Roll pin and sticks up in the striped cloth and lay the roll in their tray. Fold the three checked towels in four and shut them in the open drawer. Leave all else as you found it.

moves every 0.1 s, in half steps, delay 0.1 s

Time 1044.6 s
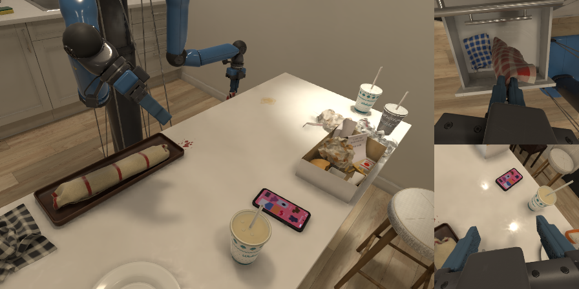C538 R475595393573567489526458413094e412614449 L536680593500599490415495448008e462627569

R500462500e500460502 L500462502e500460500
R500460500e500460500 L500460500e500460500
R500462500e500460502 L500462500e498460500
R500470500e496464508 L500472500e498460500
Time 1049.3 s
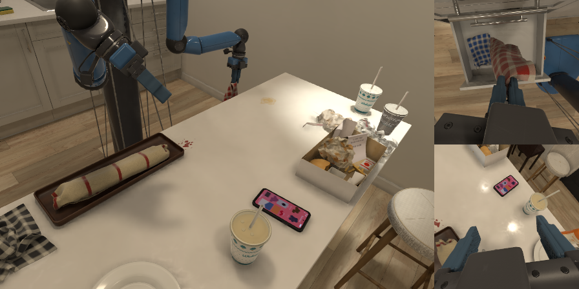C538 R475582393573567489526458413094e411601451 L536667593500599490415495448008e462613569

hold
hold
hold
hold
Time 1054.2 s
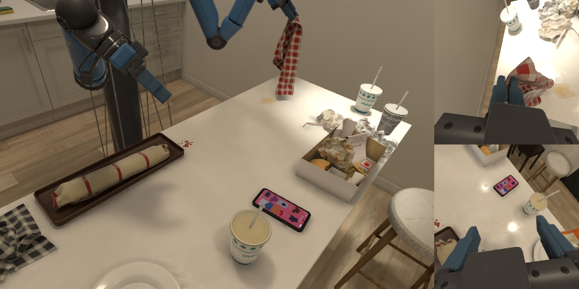C538 R475582393573567489526458413094e411601451 L585574557571570491443548433007e507604567

L486504419482502505500
L484506423482502505500
L489504453
L495500486496502500500
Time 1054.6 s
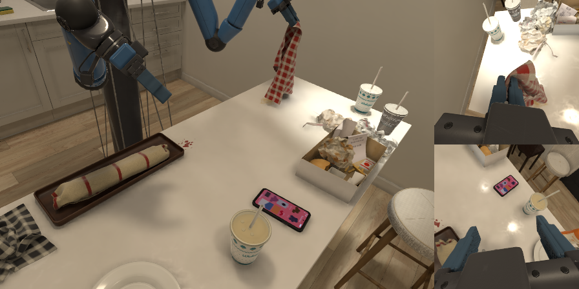C538 R475582393573567489526458413094e411601451 L582575542568571483441539429008e506604562

hold
hold
hold
hold
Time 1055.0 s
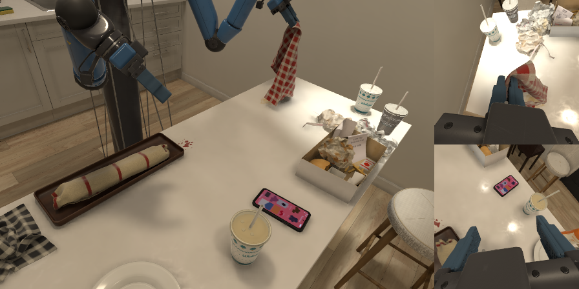C538 R475582394573567489526458413094e411601451 L582575542568571481441539429008e505604562

hold
L488504467492500502500
L475508437486502505500
L464510432486502509500
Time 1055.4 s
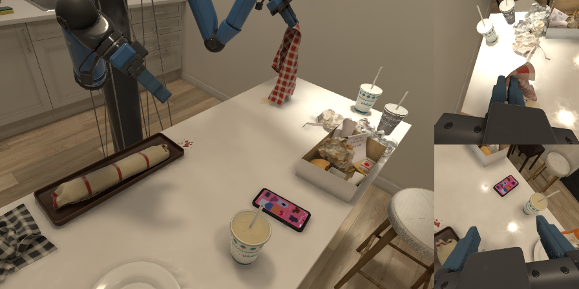C538 R475582393573567489526458413094e411601451 L580576535567571478440534428008e504604560

L460514436489502511500
L459522438491504513500
L455528438491504515500
L455532440491504515500
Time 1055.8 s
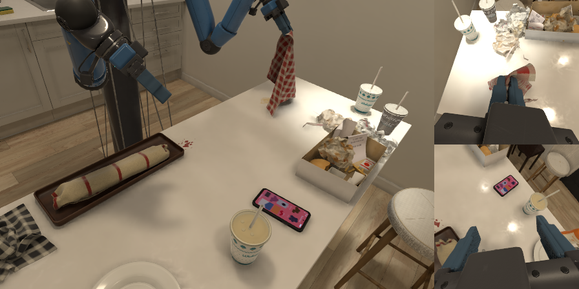C538 R475582393573567489526458413094e411601451 L570581521560575471436523427008e499606556

L455536442493504514500
L453538442493504516500
L453538442493502516500
L453538444497502516500
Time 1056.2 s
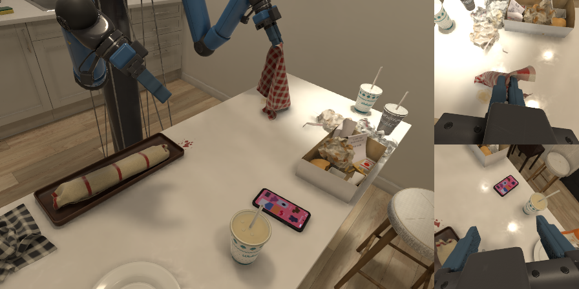C538 R475582393573567489526458413094e411601451 L560589508550579466433511427008e492608554

L455538446501502516500
L455538448503502516500
L455540450505502516500
L455542450505502518500
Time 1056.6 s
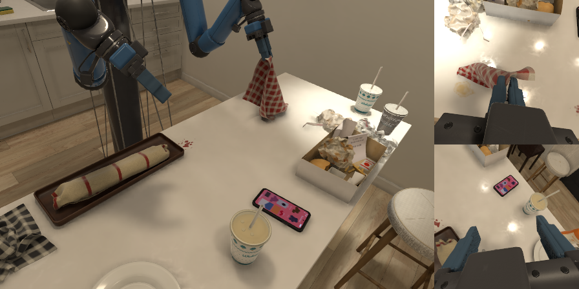C538 R475582393573567489526458413094e411601451 L550598497540586467431505428008e489608551

L455544452505502518500
L455544452505500518500
L453544452505500518500
L455544452507502516500
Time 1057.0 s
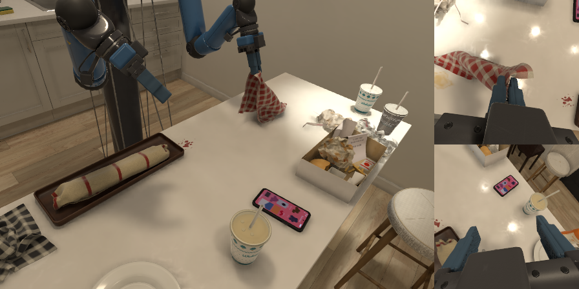C538 R475582393573567489526458413094e411601451 L540608486528592471431498428008e486608548

L457544454509502514500
L457546454509500512500
L458546456509500510500
L460548458511500509500
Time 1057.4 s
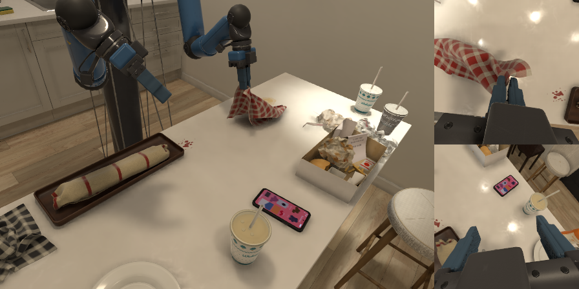C538 R475582393573567489526458413094e411601451 L531618476520595478431497428008e484607545

L460548458511500509500
L460548458511500509500
L460550458511500509500
L460552458511500509500
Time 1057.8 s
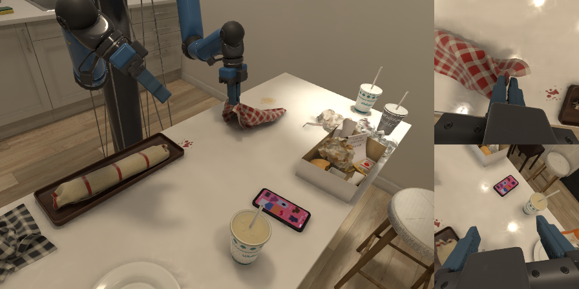C538 R475582393573567489526458413094e411601451 L522630466513598487431499427008e483605539

L460550458511500509500
L460552460508500506500
L462554460506500502500
L462554460506500502500
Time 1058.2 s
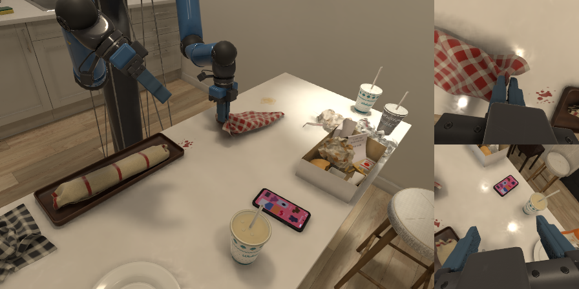C538 R475582393573567489526458413094e411601451 L514642457509599494431502427008e481603533

L464552462504500502500
L470548470504500502500
L477542475504500502500
L483530481
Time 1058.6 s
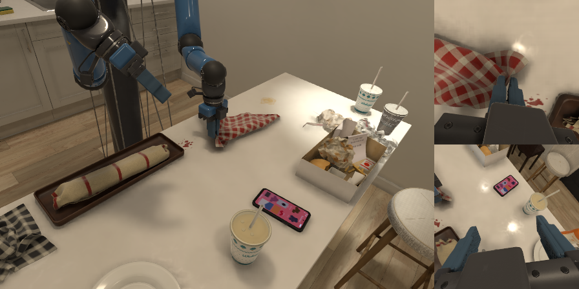C538 R475582393573567489526458413094e411601451 L507653450507600499432504427008e480600527

L487520489502500500500
L494510496
hold
hold
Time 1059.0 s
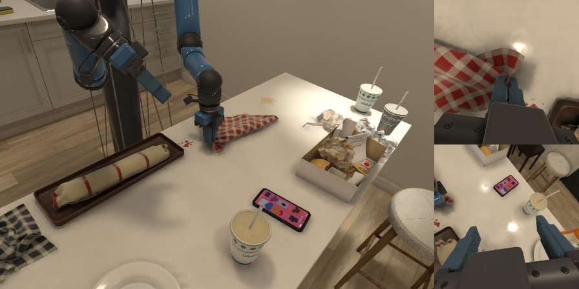C538 R475582393573567489526458413094e411601451 L505656448508600500432505427008e480599525

hold
hold
L500500500500500500520
hold
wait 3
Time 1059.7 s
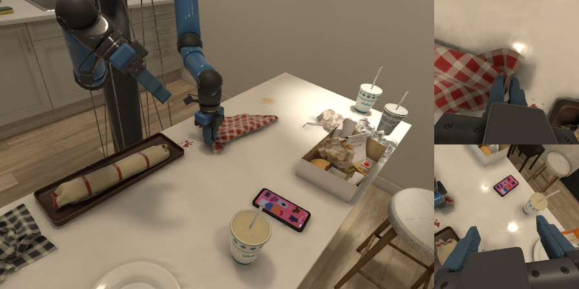C538 R475582393573567489526458413094e411601451 L505656448508600500432505427026e480599525

hold
hold
hold
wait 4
R500508504500500504495 L500480500
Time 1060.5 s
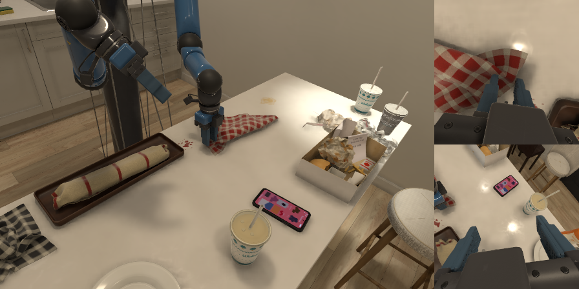C538 R475582393573567489526458413094e411601451 L505656448508600500432505427028e480599525

R501518510498500508500 L500460502500500500506
R501530518499500512500 L500446502498504500500
R503538526497500516500 L504442506498510498500
R506542530495500520495 L517446519498520498500
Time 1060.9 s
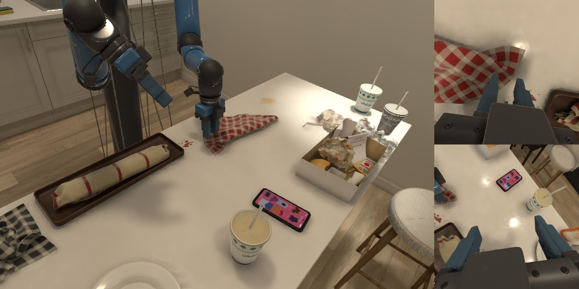C538 R475588397567573488529459414089e412602454 L506645448508600498429504430034e480599526

R510542534495498520500 L532454532498528496500
R512542537495496520495 L547460548498532496500
R514542541495496520500 L557464557496532496500
R516540541495496520495 L561472561496532496500
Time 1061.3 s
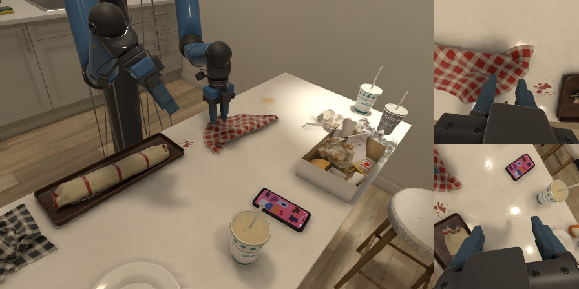C538 R478598405555582486537461416079e414605461 L515635458510599493415505448034e482603533

R516536539495496518500 L557478561498532496500
R518536537495496516495 L553484555500532496500
R520532533497496514500 L547488548500532494500
R520530533499494512495 L545490546502532494500
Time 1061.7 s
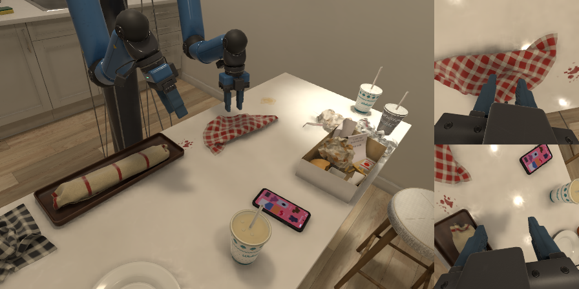C538 R482606413544588485545463418069e416606467 L527632470511599489405507470034e485606541

R520530535499494512500 L547492546502532494500
R522530535497494510495 L544492544502532494500
R522528535497494510500 L545492546502532494500
R522528535499494512495 L545492546502532494500
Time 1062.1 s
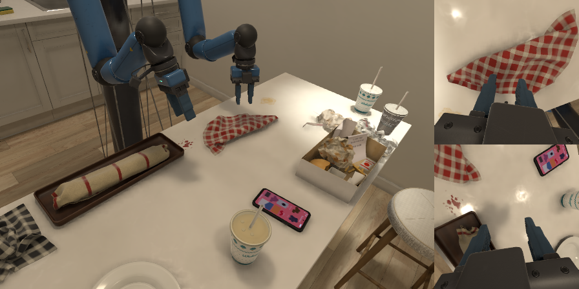C538 R487613420537591485552466421059e417607472 L537630480512598487401511495034e487607545

R522528535499494512500 L544494544502532494500
R524526535499494510495 L542494542502532496500
R524526535499494510500 L542494542502532496500
R524524533499494510495 L542494544502532494500
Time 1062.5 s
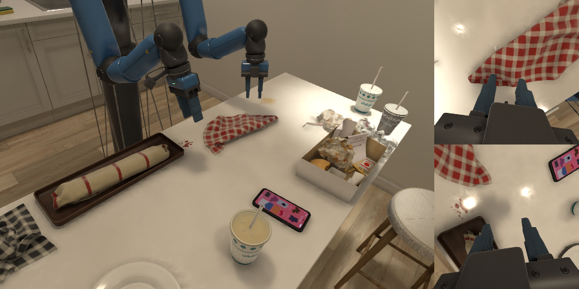C538 R492619428530594485558470424049e420607475 L547628490512598485403515520034e490607549

R526522535499494510500 L542496544502532494500
R526520535499494510495 L542498542502532494500
R526520535499494510500 L542498540502532494500
R528518535499494512495 L540496540502532494500
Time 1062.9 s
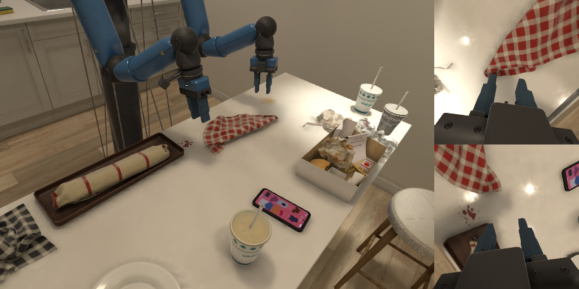C538 R498624436523596485564474428039e423607477 L556628499512598483412518543034e493607552

R528516533499494510500 L540498538502530494500
R521514527498496508500 L532500532502526496500
R515508519498496506500 L521498521502518496500
R507502510 L511498511500508498500
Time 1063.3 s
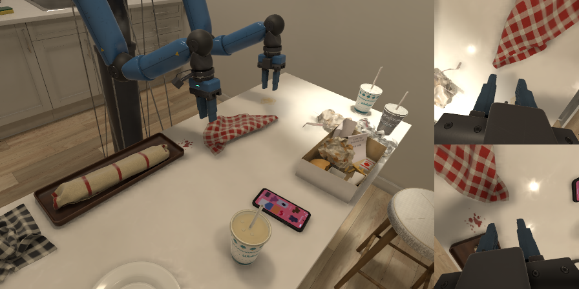C538 R503627442517597485568477430034e427605478 L563628506511598481422521559034e495607554

hold
R498500500 L500498500
hold
hold
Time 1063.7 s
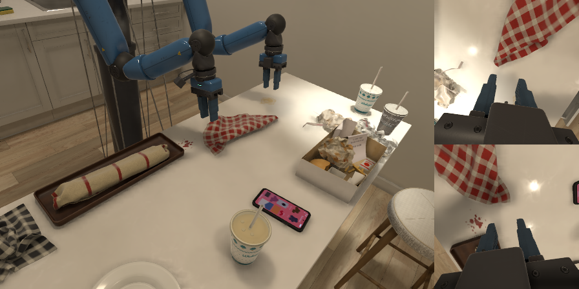C538 R503627442517597485568477430034e427605479 L564628506511597481423521560034e496606554

hold
hold
R502500500
hold
hold
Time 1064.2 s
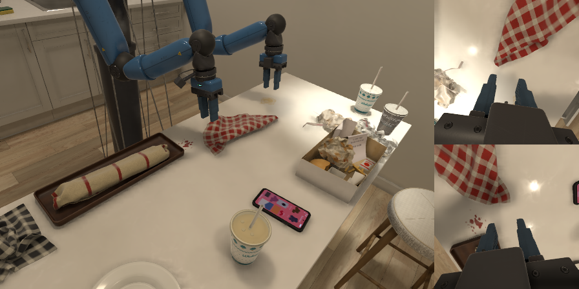C538 R503627442517597485568478430034e428605478 L564628507511598481423521560034e496606554

hold
R505500520502504500500 L504500498502496500500
R512502539504510500500 L508502498502488502500
R519504559506516502500 L512506495502482504500
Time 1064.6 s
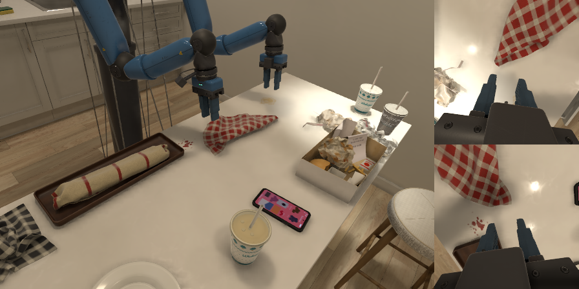C538 R504627445516598485567478429034e428605479 L564628506512598482421520558034e496606554

R524506571506520502500 L514510495502476506500
R526510577508520500500 L516516495502474506500
R524516575508520500500 L516518493504474506500
R524518571508522500500 L514522493504474506500
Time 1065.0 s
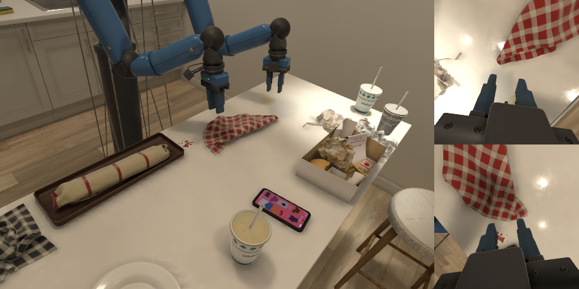C538 R510630462513598488554483417034e431605485 L568631505510599487410515541034e500604551

R524520567508522500500 L512524493504474506500
R523522563510522499500 L512526493504472506500
R521524561510520501500 L510528493502474506500
R521528559508520502500 L510530493502474506500
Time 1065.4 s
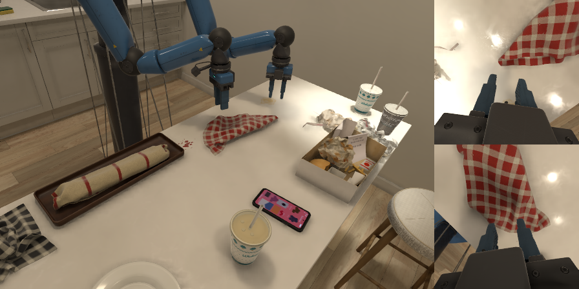C538 R515635476511599493539489409034e434603488 L570637503507599492403509522034e502603549

R521532557508518504500 L510532493504474506500
R519540553508516508500 L508538494504478506500
R515548549507514512500 L506544492504480506500
R512544537507512510500 L506538494504482506500
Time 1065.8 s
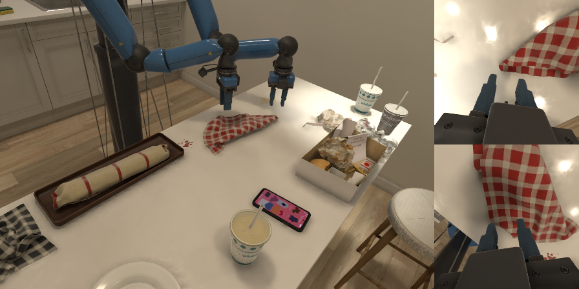C538 R519644488505600497527496404034e438601492 L572646502504600496400504505034e504601547

R507534526504508508500 L504528496504488506500
R505518514502504504500 L500514498502494502500
hold
R498498500
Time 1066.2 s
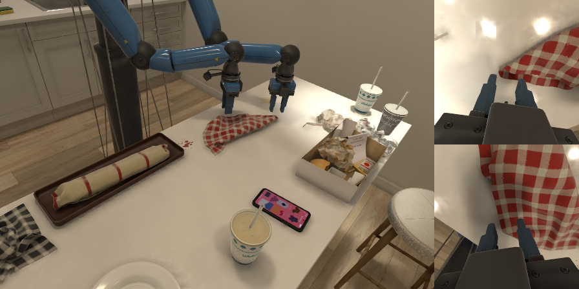C538 R521649492501600499523499403034e441600493 L573650501502600498400502498034e506600546

hold
L500500500
hold
R500504500 L502504500
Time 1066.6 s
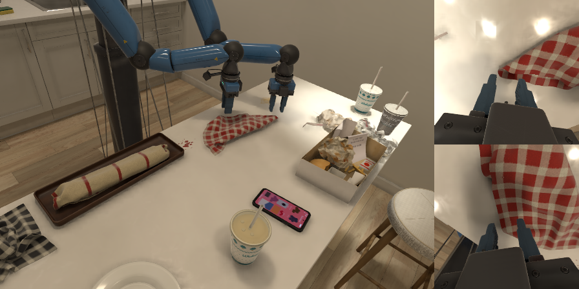C538 R520649492501600499523499403034e441600493 L573650501502600498400502499034e506600546

R500510500 L500508500
R500518500 L500514502
R498524500 L500520502
R498528500 L502524500
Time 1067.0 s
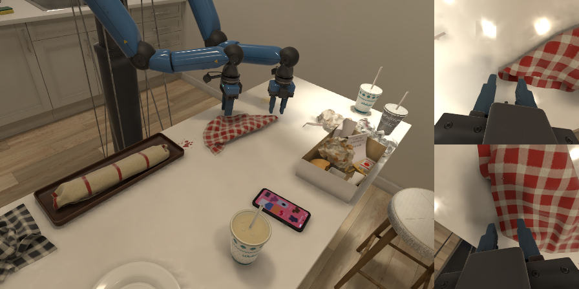C538 R520652492501600499523499403034e440600493 L573653501502600498400502499034e505600546

R500530500 L502526500
R500526500 L502524500
R500520500 L502518502
R500512500 L500510502
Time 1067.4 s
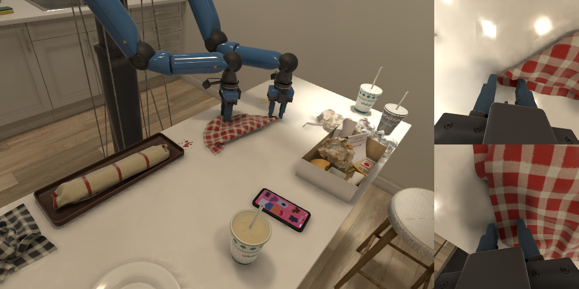C538 R520658492501600499523499403034e440600493 L573658501502600498400502499034e506600546

hold
hold
hold
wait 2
R500502500 L500502500
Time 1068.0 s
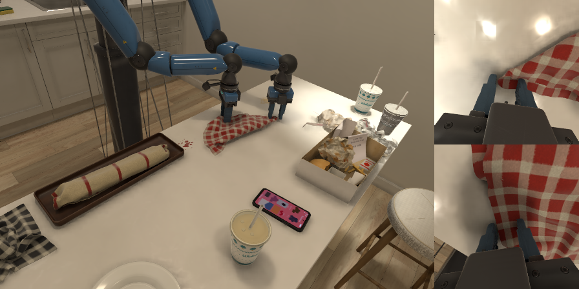C538 R521659492501600499523499403034e440600493 L574659501502600498400502499034e506600546

R500504500
R500504500 L500502500
R500504500
R498506500 L500502500
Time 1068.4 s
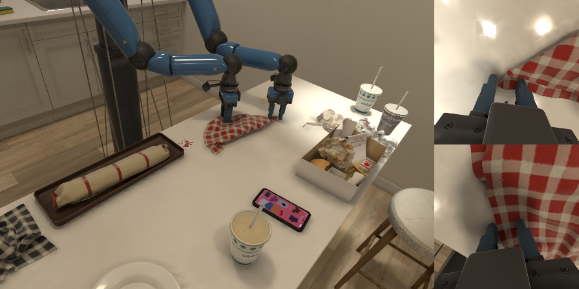C538 R521660492501600499523499403034e440600493 L574659501502600498400502499034e506600546

R498506500500500500495 L500504500500500500495
hold
hold
L500502500500500500505
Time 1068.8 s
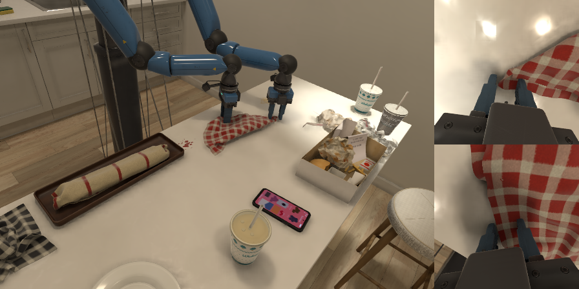C538 R521660492501600498523498403034e440600493 L573659501502600498400502499029e506600546

R500506500502500500500
R500506500502500500497 L500504500
hold
R498506502
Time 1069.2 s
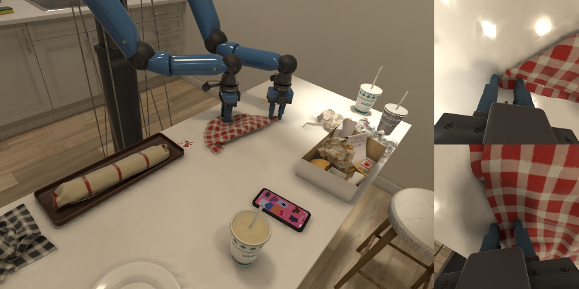C538 R521660492502600499523498403027e440600492 L573659501502600498400502499028e506600546

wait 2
R498504500
R498504500502500502504
R498506500 L502502500
R500506500500500500500
hold
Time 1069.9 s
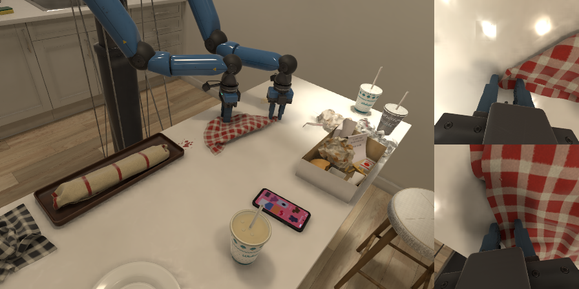C538 R521660492501600499523499403026e440600492 L574659501502600498400502499028e506600546

R498506500500500500504 L500504500
R498504500500500500496
hold
hold
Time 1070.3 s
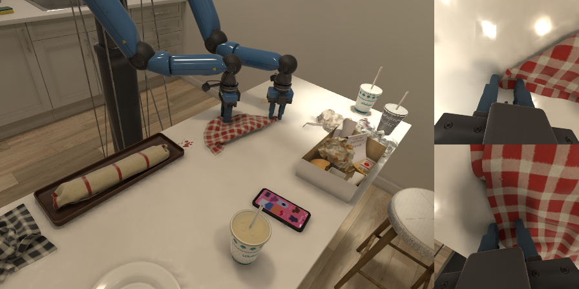C538 R521660492502600498523498403031e440600493 L573659501502600498400502499028e506600546

R498506500502500502500
hold
hold
R498504500
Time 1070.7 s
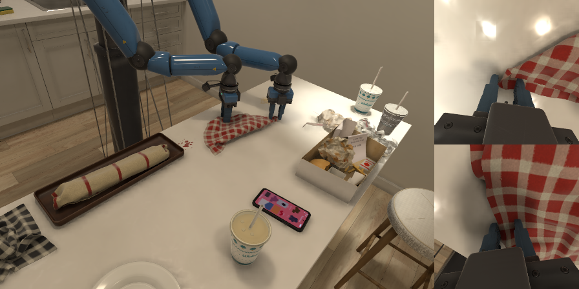C538 R520660492501600499524499403026e440600493 L573659501502600498400502499028e506600546

hold
R500506500500500500504
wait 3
R500504500502500500496
hold
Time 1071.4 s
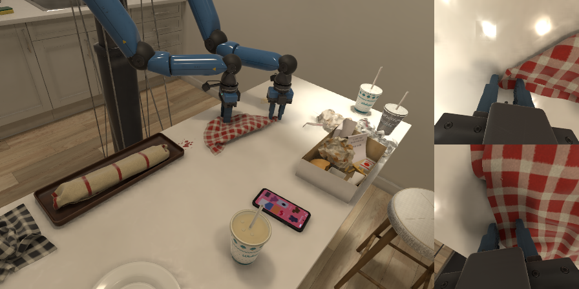C538 R521660492502600499523498403030e440600493 L573659501502600498400502499028e506600546

R500506498500500500497
hold
R498504500
L500506500
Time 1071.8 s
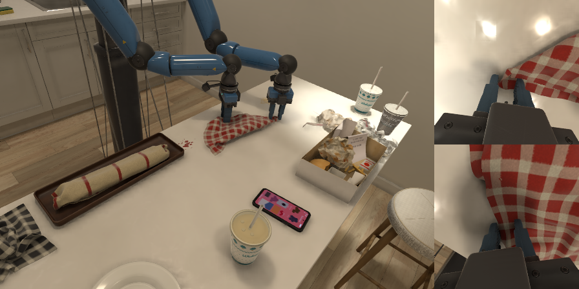C538 R521660492502600498523498403027e440600493 L573659501502600498400502499028e506600546

hold
R500506500 L500504500
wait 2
R500506500502500502495 L500504500500500500495
hold
